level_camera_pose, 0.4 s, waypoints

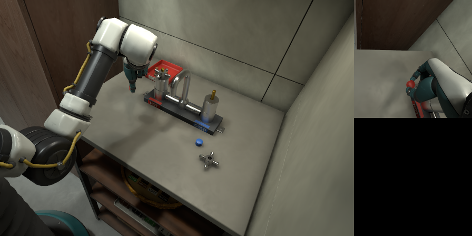R -99 436 575, 0 100 0, -24 0 97, 6, tips 15 31 124, 15 61 125, 7 44 67, -10 40 59, -21 40 53. Base. Camera 500, 8 70 71, 99 -11 0
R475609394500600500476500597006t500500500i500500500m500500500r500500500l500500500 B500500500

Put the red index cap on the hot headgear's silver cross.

R484589395500600500476500597000t502516495i502485495m500501496r500501497l500501498
